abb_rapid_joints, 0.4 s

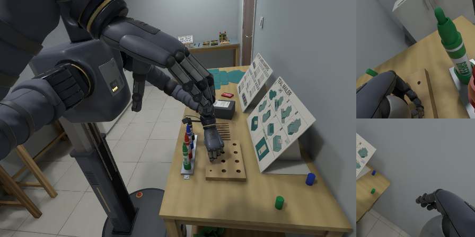R joints 102 84 -58 119 -89 98 -146, 410 -380 519, 0 0 -100, 100 0 0, 96, tips 15 -12 123, 21 106 124, 4 106 125, -13 107 122, -28 104 102. L joints 36 23 -62 89 59 -56 -29, 464 -11 39, 0 0 -100, -23 97 0, 0, tips 15 -38 124, 17 -56 125, 6 -43 68, -10 -40 60, -21 -39 54. Torso joints 779. Base. Camera 475 -653 657, -17 84 -52, 98 12 -13
T_ROB_R: MoveAbsJ [102.3,83.8,-58.0,118.7,-88.7,97.8,-145.8], vmax, fine, tool0;
T_ROB_R: g_MoveTo 96.0;
T_ROB_R: Set_thumb [15.0,-12.0,123.1];
T_ROB_R: Set_index [21.1,105.6,124.2];
T_ROB_R: Set_middle [4.0,106.3,125.3];
T_ROB_R: Set_ring [-12.5,106.7,121.6];
T_ROB_R: Set_little [-28.2,104.4,102.2];
T_ROB_L: MoveAbsJ [35.9,22.8,-61.7,88.9,58.5,-55.6,-28.5], vmax, fine, tool0;
T_ROB_L: g_MoveTo 0.0;
T_ROB_L: Set_thumb [14.8,-38.1,124.0];
T_ROB_L: Set_index [16.6,-55.8,125.0];
T_ROB_L: Set_middle [6.3,-43.4,67.7];
T_ROB_L: Set_ring [-9.6,-40.0,60.0];
T_ROB_L: Set_little [-21.0,-39.3,54.4];
Set_torso [778.7];
Set_base [0.0,0.0,0.0];

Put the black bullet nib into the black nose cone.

T_ROB_L: MoveAbsJ [38.0,24.6,-60.4,95.0,58.9,-60.1,-24.3], vmax, fine, tool0;
T_ROB_L: Set_thumb [15.9,-48.7,120.6];
T_ROB_L: Set_index [17.9,-45.5,121.9];
T_ROB_L: Set_middle [6.4,-43.5,63.3];
T_ROB_L: Set_ring [-9.6,-41.0,57.0];
T_ROB_L: Set_little [-21.2,-40.7,51.2];
Set_base [-0.1,0.0,0.0];
